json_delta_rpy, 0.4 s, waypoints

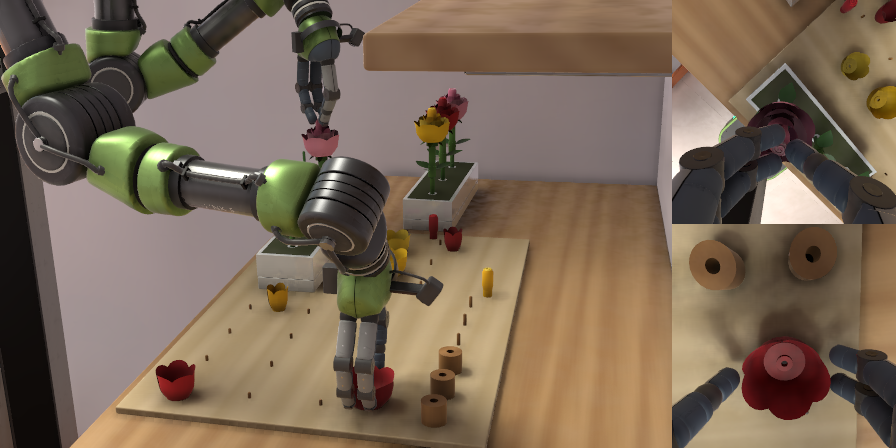R 570 -273 40, 0 0 -100, -2 -100 0, 66, tips 0 -42 146, 12 41 146, -12 41 146. L 380 237 225, 0 0 -100, 69 -73 0, 1, tips 0 10 147, 12 -8 148, -12 -8 146. Base. Camera 797 -1203 546, -25 91 -32, 97 25 -4

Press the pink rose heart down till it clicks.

{"right": {"position": {"x": 0.1, "y": 0.1, "z": 0.0}, "index": {"index_x": 0.0, "index_y": 0.0, "index_z": 0.1}, "middle": {"middle_x": 0.0, "middle_y": 0.2, "middle_z": 0.1}}, "left": {"position": {"x": -1.3, "y": 0.8, "z": -14.3}, "rotation": {"roll": 0.0, "pitch": 0.1, "yaw": 0.0}, "grip": 0.00, "thumb": {"thumb_x": 0.0, "thumb_y": -2.0, "thumb_z": -4.0}, "index": {"index_x": 0.0, "index_y": -2.1, "index_z": -4.5}, "middle": {"middle_x": 0.0, "middle_y": 0.0, "middle_z": 1.0}}, "base": {"forward": -0.1, "left": 0.1, "turn_left": 0.0}}
